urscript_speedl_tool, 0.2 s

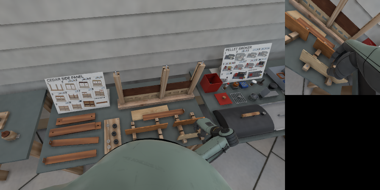R 367 886 333, 0 100 0, -22 0 98, 22, tips 19 35 148, 27 77 150, 5 77 150, -16 77 146. Base. Head 10 55. Camera 1695, 0 81 58, 100 0 0

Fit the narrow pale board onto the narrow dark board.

speedl(in_tool([0.019, -0.002, 0.105, 0.00, 0.00, 0.00]), a=5)
rq_move(206)
set_thumb([0.000, 0.000, 0.000])
set_index([0.000, 0.000, 0.000])
set_middle([0.000, 0.000, 0.000])
set_ring([0.000, 0.000, 0.000])
set_base([0.000, 0.000, 0.00])
set_head([0.00, 0.00])
